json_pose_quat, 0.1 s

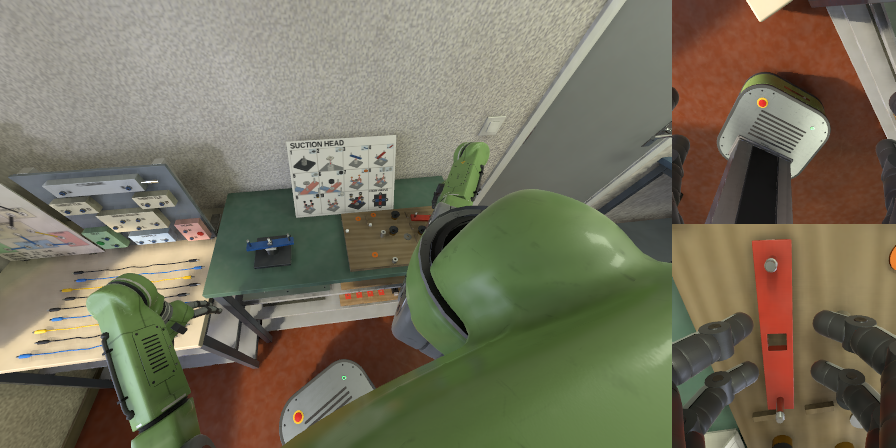R 336 -711 75, 0 0 -100, -79 62 0, 37, tips 18 -26 146, 18 26 146, -18 26 146, -18 -26 146. L 435 189 70, 0 0 -100, 48 -88 0, 126, tips 18 74 147, 18 -74 147, -18 -74 147, -18 74 147. Base. Head -35 52. Camera 94 -46 730, 51 -35 -79, -57 -82 0
{"right": {"position": [0.336, -0.711, 0.075], "rotation": [0.000, -0.438, 0.899, 0.001], "gripper": 0.037, "thumb": [0.018, -0.026, 0.146], "index": [0.018, 0.026, 0.146], "middle": [-0.018, 0.026, 0.146], "ring": [-0.018, -0.026, 0.146]}, "left": {"position": [0.435, 0.189, 0.070], "rotation": [0.001, -0.969, -0.248, 0.001], "gripper": 0.126, "thumb": [0.018, 0.074, 0.147], "index": [0.018, -0.074, 0.147], "middle": [-0.018, -0.074, 0.147], "ring": [-0.018, 0.074, 0.147]}, "base": [0.000, 0.000, 0.000], "head": [-0.610, 0.901]}

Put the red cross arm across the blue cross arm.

{"right": {"position": [0.339, -0.710, 0.072]}, "left": {"rotation": [0.000, -0.969, -0.247, 0.000]}}
